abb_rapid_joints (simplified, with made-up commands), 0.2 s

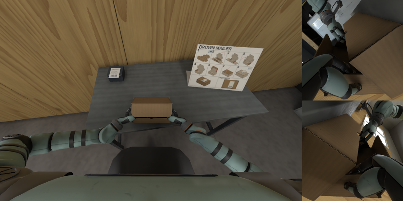R joints -2 40 -40 113 27 13 -87, 391 -111 904, 99 13 -8, -11 97 20, 0, tips 13 35 103, 17 45 104, 3 48 105. L joints 27 56 -78 115 -79 -47 66, 392 108 906, 99 -12 -9, 10 98 -19, 2, tips 12 -33 103, 18 -45 104, 3 -48 105. Torso joints 308. Base. Head 0 53. Camera 97 0 1425, 55 0 -83, 0 -100 0
T_ROB_R: MoveAbsJ [-2.5,39.8,-40.0,113.3,27.3,13.2,-86.8], v10, fine, tool0;
T_ROB_R: g_MoveTo 0.0;
T_ROB_R: Set_thumb [13.3,35.3,102.7];
T_ROB_R: Set_index [17.1,45.3,104.0];
T_ROB_R: Set_middle [3.3,47.7,104.7];
T_ROB_L: MoveAbsJ [26.8,55.6,-78.3,115.0,-78.8,-47.4,66.5], v10, fine, tool0;
T_ROB_L: g_MoveTo 1.6;
T_ROB_L: Set_thumb [12.3,-32.6,103.1];
T_ROB_L: Set_index [17.6,-45.5,103.9];
T_ROB_L: Set_middle [3.4,-48.1,105.0];
Set_torso [307.6];
Set_base [0.0,0.0,0.0];
Set_head [0.1,52.7];

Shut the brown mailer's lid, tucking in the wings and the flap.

T_ROB_R: MoveAbsJ [-2.4,39.8,-40.0,113.3,27.4,13.2,-86.7], v10, fine, tool0;
T_ROB_R: Set_thumb [15.5,48.6,97.2];
T_ROB_R: Set_index [16.8,36.9,100.2];
T_ROB_R: Set_middle [3.6,44.4,102.8];
T_ROB_L: MoveAbsJ [26.9,55.6,-78.2,114.9,-78.8,-47.3,66.5], v10, fine, tool0;
T_ROB_L: g_MoveTo 4.3;
T_ROB_L: Set_thumb [12.6,-32.4,102.3];
T_ROB_L: Set_index [17.6,-48.0,104.4];
T_ROB_L: Set_middle [3.4,-50.6,105.0];
Set_base [0.0,-0.1,0.0];
Set_head [0.0,52.7];
